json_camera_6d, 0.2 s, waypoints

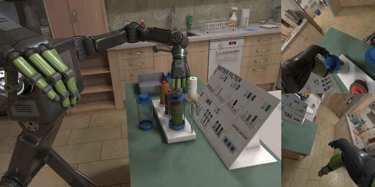R -167 3 342, 8 90 42, 98 1 -21, 96, tips 15 -12 123, 21 106 124, 4 106 125, -13 107 122, -28 104 102. L 154 -9 884, 8 90 43, 16 -44 89, 39, tips 15 -20 124, 24 -73 126, 6 -74 125, -9 -40 60, -21 -40 55. Base. Camera 595, -9 -90 -42
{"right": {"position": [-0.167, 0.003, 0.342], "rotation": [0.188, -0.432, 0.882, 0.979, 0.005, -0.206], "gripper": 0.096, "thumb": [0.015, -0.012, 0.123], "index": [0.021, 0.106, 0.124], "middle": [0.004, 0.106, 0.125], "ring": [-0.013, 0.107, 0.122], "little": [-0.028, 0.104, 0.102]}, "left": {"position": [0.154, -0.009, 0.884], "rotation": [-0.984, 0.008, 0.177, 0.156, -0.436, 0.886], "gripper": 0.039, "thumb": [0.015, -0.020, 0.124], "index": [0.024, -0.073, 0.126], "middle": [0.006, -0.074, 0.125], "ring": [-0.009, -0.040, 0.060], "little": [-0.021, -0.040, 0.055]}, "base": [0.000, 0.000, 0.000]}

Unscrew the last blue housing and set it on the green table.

{"right": {"position": [-0.166, 0.003, 0.342], "rotation": [0.189, -0.431, 0.883, 0.978, 0.005, -0.207], "gripper": 0.096, "thumb": [0.015, -0.012, 0.123], "index": [0.021, 0.106, 0.124], "middle": [0.004, 0.106, 0.125], "ring": [-0.013, 0.107, 0.122], "little": [-0.028, 0.104, 0.102]}, "left": {"position": [0.155, -0.009, 0.883], "rotation": [-0.969, 0.176, -0.175, -0.232, -0.394, 0.889], "gripper": 0.024, "thumb": [0.018, -0.048, 0.116], "index": [0.022, -0.058, 0.122], "middle": [0.006, -0.058, 0.120], "ring": [-0.009, -0.040, 0.058], "little": [-0.021, -0.039, 0.053]}, "base": [0.000, 0.000, 0.000]}
